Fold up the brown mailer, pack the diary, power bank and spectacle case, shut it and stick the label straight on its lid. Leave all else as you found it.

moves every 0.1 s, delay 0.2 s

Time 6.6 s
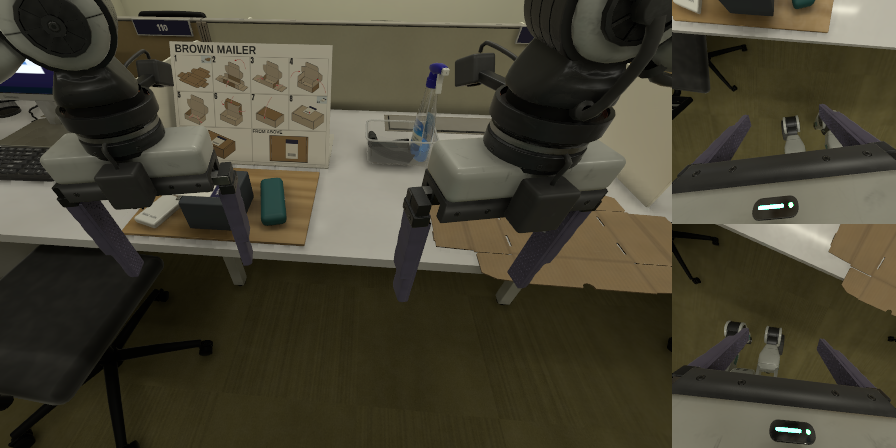C544 R538576300500600500599500514128e612522292 L457581311500600500599500514128e393524273

hold
B500500502
B500500508
B500500515
B500500523
B500500531
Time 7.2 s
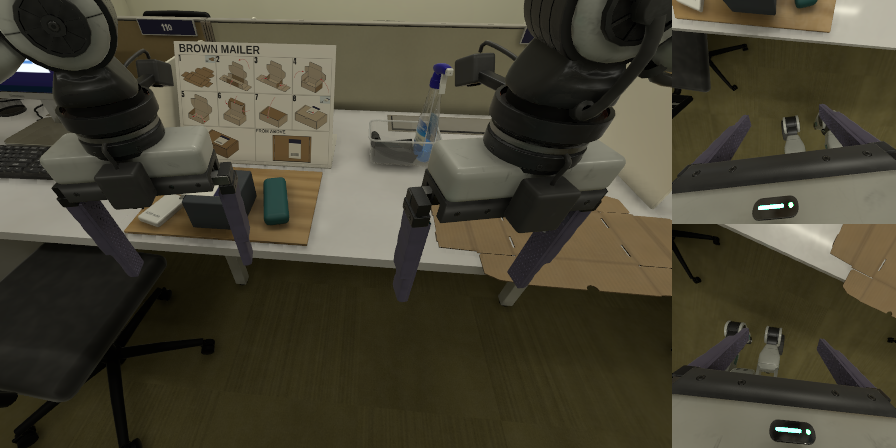C544 R538576300500600500599500514128e612522292 L457581311500600500599500514128e393524273

R499500500 L499500500 B500500539
B500500545
B500500551
L500500499 B500500558
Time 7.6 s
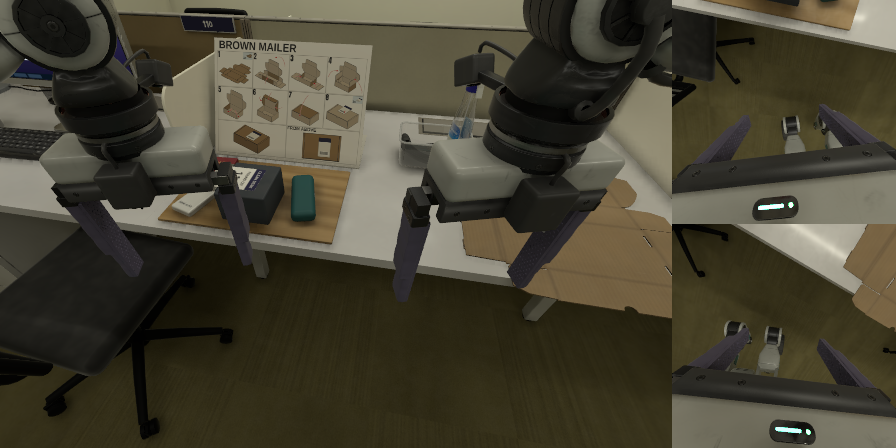C544 R538576300500600500599500514128e612521292 L456581311500600500599500514128e393524272

B500500563
B500500568
B500500572
B500500576
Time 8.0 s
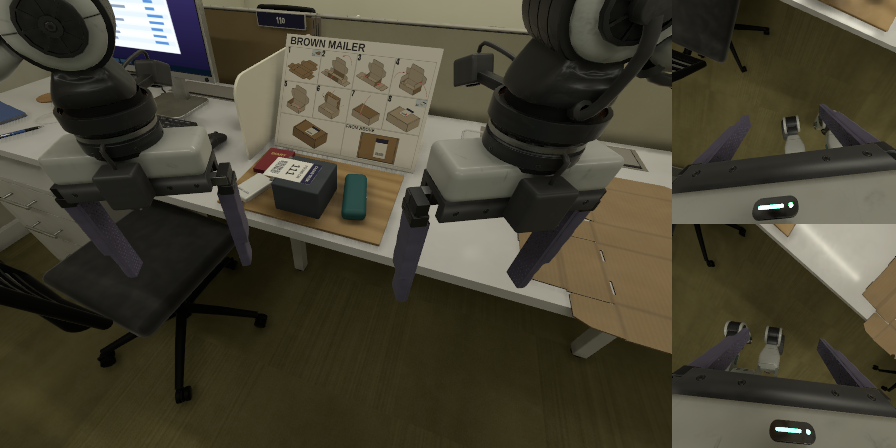C544 R538576300500600500599500514128e612521292 L456581311500600500599500514128e393524272

L499500500 B500500579
B500500581
R499500500 B500500582
B500500583
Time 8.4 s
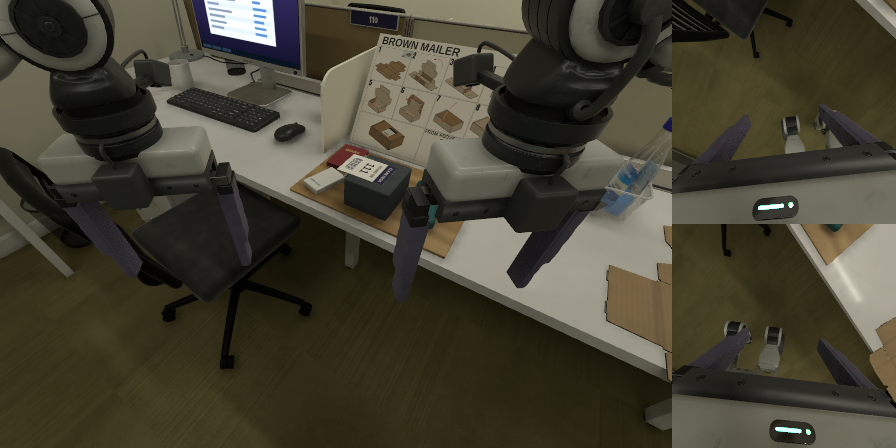C544 R538576300500600500599500514128e612521292 L456581311500600500599500514128e393524272

B500500583
B500500582
B500500581
B500500579
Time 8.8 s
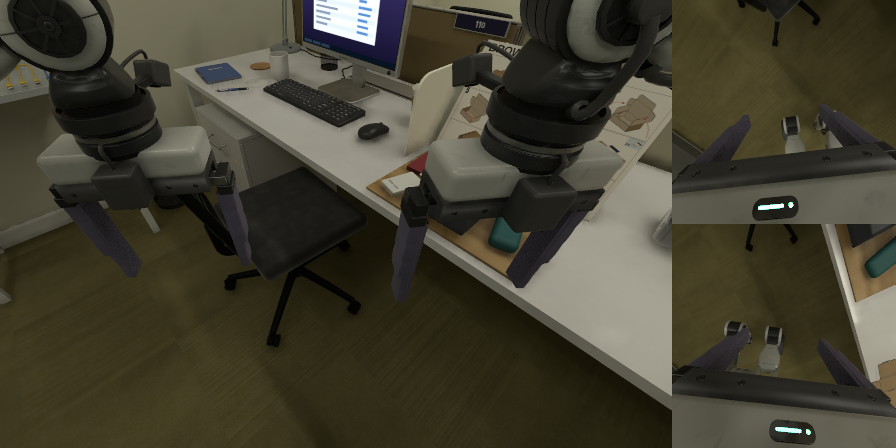C544 R538576300500600500599500514128e612521292 L456581311500600500599500514128e392524272

B500500576
B500500572
B500500567
R501500500 B500500563
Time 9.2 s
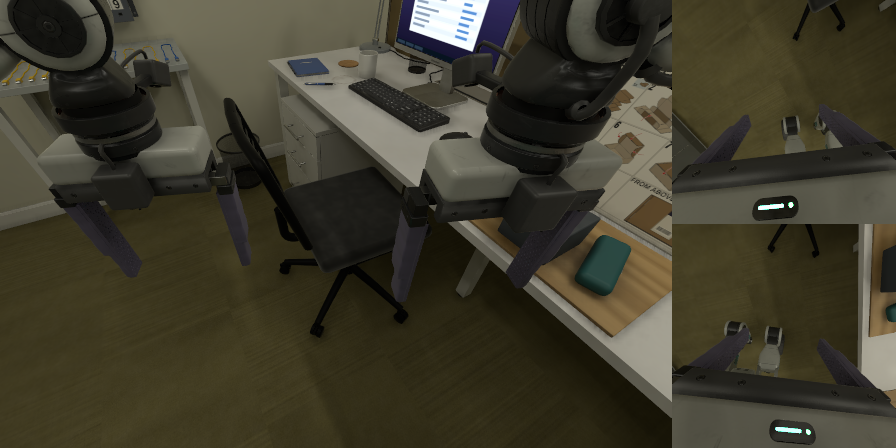C544 R538576300500600500599500514128e611521292 L456581311500600500599500514128e393524272

B500500558
L501500500 B500500551
B500500544
B500500538
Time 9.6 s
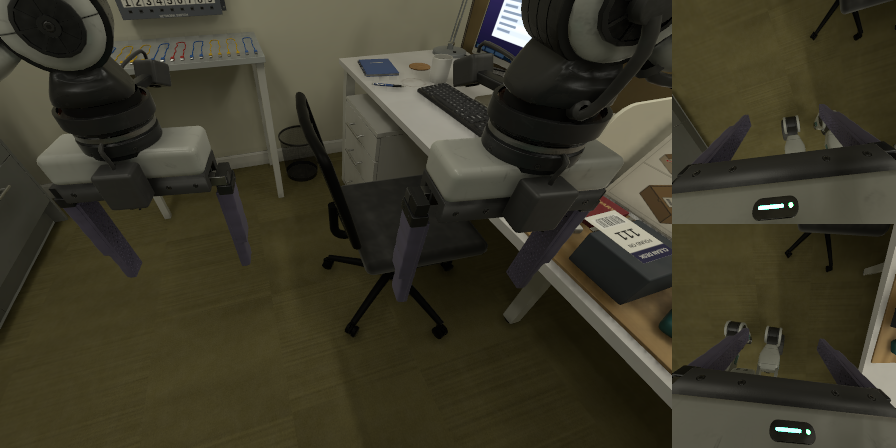C544 R538576300500600500599500514128e612522292 L456581311500600500599500514128e393524272

B500500531
B500500524
R501500500 B500500516
L501500501 B500500508
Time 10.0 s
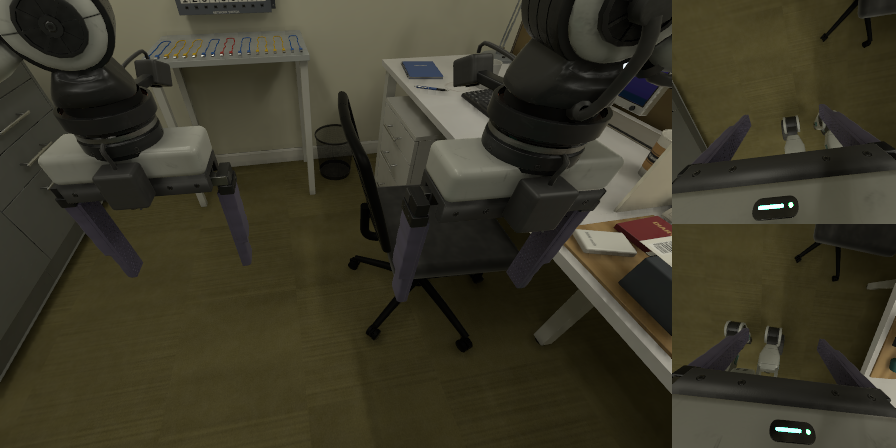C544 R538576300500600500599500514128e612521292 L457581311500600500599500514128e393524272

B497500502
B490500500
B480500500
B470500500
